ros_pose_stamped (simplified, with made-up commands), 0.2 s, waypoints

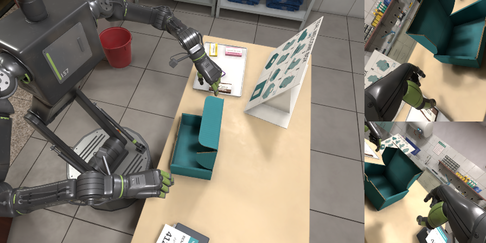R 554 -173 974, 32 28 -91, 66 62 42, 27, tips 15 18 124, 15 76 125, 6 44 75, -10 40 66, -21 39 59. L 481 289 917, 6 16 -99, -96 30 -1, 45, tips 15 -6 125, 15 -88 126, 6 -43 74, -10 -40 66, -21 -39 60. Base. Camera 748 -392 1759, -28 48 -83, 86 50 0
right_pose: {position: {x: 0.5538, y: -0.1728, z: 0.9738}, orientation: {x: 0.391, y: 0.895, z: 0.195, w: 0.091}}
right_gripper: {position: 0.0266}
right_thumb: {thumb_x: 0.0152, thumb_y: 0.0181, thumb_z: 0.1244}
right_index: {index_x: 0.0152, index_y: 0.0757, index_z: 0.1255}
right_middle: {middle_x: 0.0063, middle_y: 0.0437, middle_z: 0.0745}
right_ring: {ring_x: -0.0099, ring_y: 0.0403, ring_z: 0.0657}
right_little: {little_x: -0.0211, little_y: 0.0392, little_z: 0.0592}
left_pose: {position: {x: 0.4808, y: 0.2895, z: 0.9171}, orientation: {x: -0.591, y: 0.802, z: 0.047, w: 0.072}}
left_gripper: {position: 0.0447}
left_thumb: {thumb_x: 0.0154, thumb_y: -0.0059, thumb_z: 0.1248}
left_index: {index_x: 0.0152, index_y: -0.0877, index_z: 0.1257}
left_middle: {middle_x: 0.0059, middle_y: -0.0435, middle_z: 0.0742}
left_ring: {ring_x: -0.0100, ring_y: -0.0401, ring_z: 0.0659}
left_little: {little_x: -0.0213, little_y: -0.0392, little_z: 0.0596}
base: {forward: 0.0000, left: 0.0000, turn_left: 0.000}

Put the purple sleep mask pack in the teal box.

right_pose: {position: {x: 0.5538, y: -0.1732, z: 0.9737}, orientation: {x: 0.391, y: 0.895, z: 0.195, w: 0.091}}
right_gripper: {position: 0.0264}
right_thumb: {thumb_x: 0.0152, thumb_y: 0.0183, thumb_z: 0.1244}
right_index: {index_x: 0.0152, index_y: 0.0758, index_z: 0.1254}
right_middle: {middle_x: 0.0063, middle_y: 0.0437, middle_z: 0.0746}
right_ring: {ring_x: -0.0100, ring_y: 0.0403, ring_z: 0.0656}
right_little: {little_x: -0.0217, little_y: 0.0391, little_z: 0.0591}
left_pose: {position: {x: 0.4792, y: 0.2934, z: 0.9163}, orientation: {x: -0.577, y: 0.812, z: 0.045, w: 0.075}}
left_thumb: {thumb_x: 0.0154, thumb_y: -0.0049, thumb_z: 0.1248}
left_index: {index_x: 0.0154, index_y: -0.0877, index_z: 0.1257}
left_middle: {middle_x: 0.0059, middle_y: -0.0434, middle_z: 0.0735}
left_little: {little_x: -0.0210, little_y: -0.0392, little_z: 0.0589}
base: {forward: -0.0002, left: -0.0002, turn_left: 0.000}
